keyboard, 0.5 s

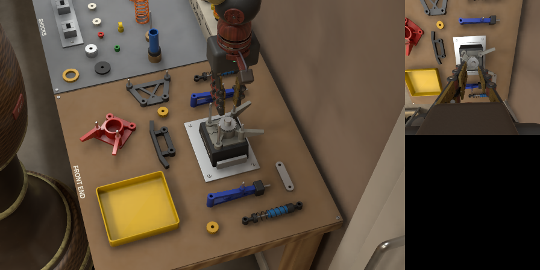R 78 1025 817, 0 100 1, 95 0 30, 27. Camera 1191, 2 82 58, 100 -2 0

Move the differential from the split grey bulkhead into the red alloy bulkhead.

> d2 f6 s1
